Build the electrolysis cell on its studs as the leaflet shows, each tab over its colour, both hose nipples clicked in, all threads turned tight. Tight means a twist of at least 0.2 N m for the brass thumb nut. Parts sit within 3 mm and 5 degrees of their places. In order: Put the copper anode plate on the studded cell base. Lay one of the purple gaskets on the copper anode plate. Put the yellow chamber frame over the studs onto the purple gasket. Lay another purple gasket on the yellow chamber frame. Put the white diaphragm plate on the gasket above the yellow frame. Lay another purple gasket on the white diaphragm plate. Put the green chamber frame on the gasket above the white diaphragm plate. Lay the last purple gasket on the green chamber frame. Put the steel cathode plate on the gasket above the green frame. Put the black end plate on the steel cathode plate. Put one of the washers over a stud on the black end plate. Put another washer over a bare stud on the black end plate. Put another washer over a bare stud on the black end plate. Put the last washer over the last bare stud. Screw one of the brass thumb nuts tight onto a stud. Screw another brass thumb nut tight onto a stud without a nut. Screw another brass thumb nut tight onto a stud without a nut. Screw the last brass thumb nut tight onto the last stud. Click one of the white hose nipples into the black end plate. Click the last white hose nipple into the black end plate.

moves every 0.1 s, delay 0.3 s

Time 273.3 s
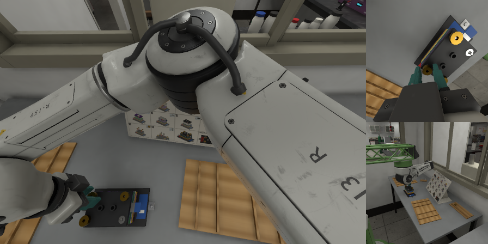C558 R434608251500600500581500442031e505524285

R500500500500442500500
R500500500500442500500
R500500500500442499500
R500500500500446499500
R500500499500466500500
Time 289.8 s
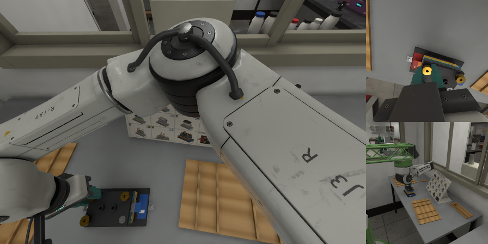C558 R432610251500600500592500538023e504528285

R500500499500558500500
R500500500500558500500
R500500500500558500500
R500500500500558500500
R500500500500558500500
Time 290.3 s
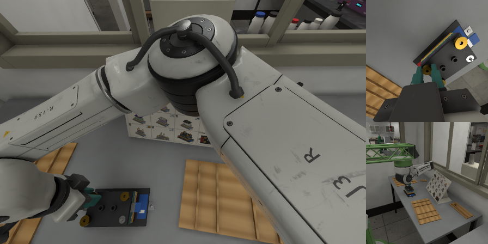C558 R432610251500600500577500436023e504527285

R500500500500558500500e497494498
R500500500500558500500
R500500500500558500500
R500500500500558500500
R500500500500558500500
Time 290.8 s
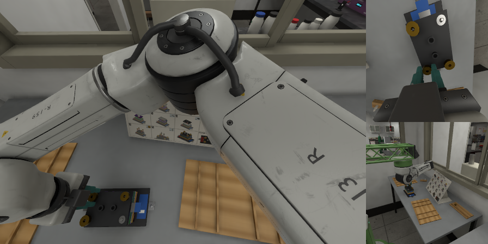C558 R432610251500600500480500402023e503525285

R500500500500558500500
R500500500500559500500
R500500500500559500500
R500500500500558500500
R500500500500558500500
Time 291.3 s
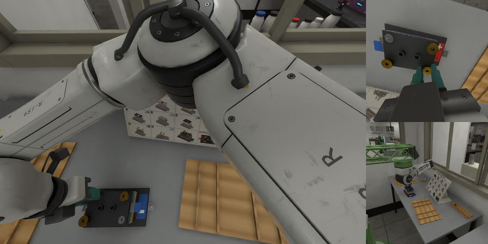C558 R434607251500600500404500471023e504521284

R500500500500546500500
R500500500501523500500
hold
hold
R500500500500501500500
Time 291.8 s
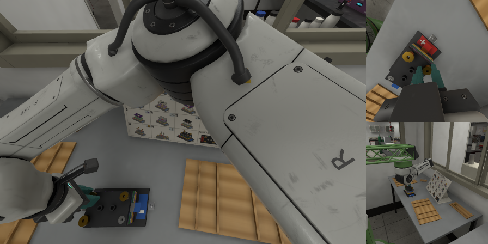C558 R434607251500600500425500566023e503518284

R500500500500501500510
R500500500500501500508
hold
hold
R500499500500487500500
R500499500500464500500
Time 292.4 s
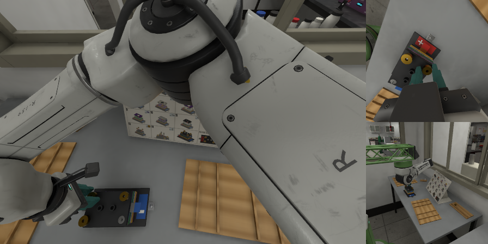C558 R434607251500600500428500570032e503518284

R500500500500448500500
R501500500500442500500
R501500500500441500500
R500499500500442500500
R499499499500442500500
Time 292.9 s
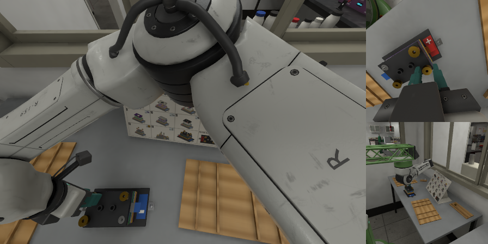C558 R434608251500600500402500521031e503519284

R500500499500442500500
R501500500500442500500
R500500500500442500500
R500500500500441500500
R500499500500441500500
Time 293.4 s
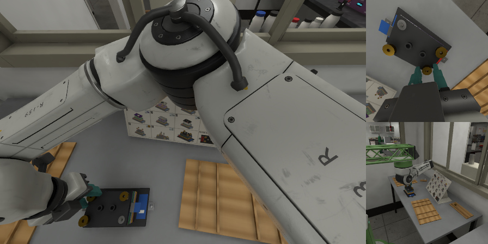C558 R434607251500600500436500423031e504522285

R500499500500455500500
R500500499500478500500
hold
hold
hold
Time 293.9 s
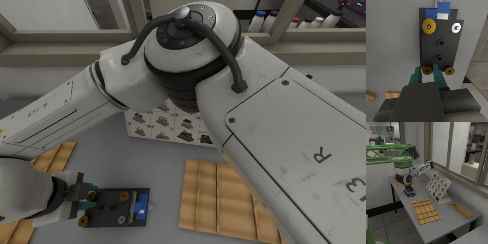C558 R434607251500600500525500403031e505523285

R500500500500500500469
hold
hold
hold
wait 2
R500499500500512500500
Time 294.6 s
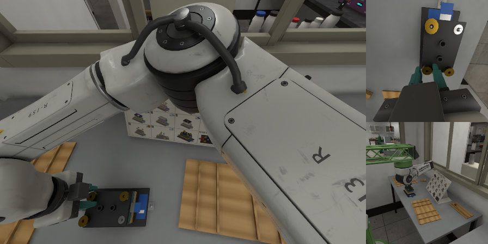C558 R434607251500600500527500404025e505523285

R500499500500532500500
R500499500500546500500
R500499500500551500500
R500499500500553500500
R500499500500553500500
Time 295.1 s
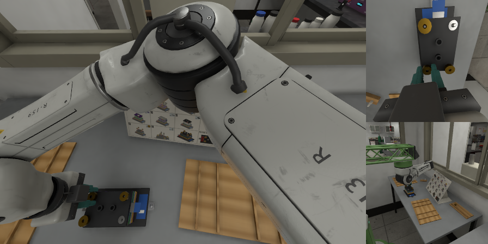C558 R434607251500600500506500400023e505523285

R500499500500552500500
R500499500500552500500
R500499499500552500500
R500499499500553500500
R500499499500553500500
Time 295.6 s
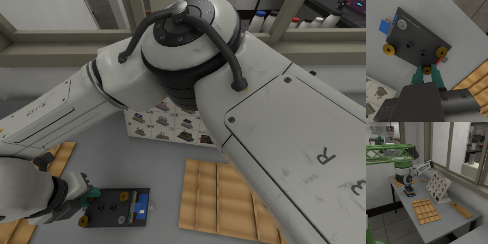C558 R434607251500600500422500437024e504522285

R500499499500552500500
R500499500500541500500
R500499500500521500500
hold
hold
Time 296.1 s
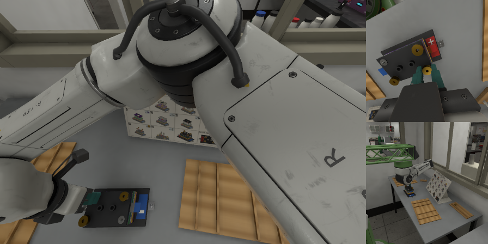C558 R434608251500600500404500527024e504520284

R500499500500501500510
R500499500500501500508
hold
hold
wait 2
R501498500
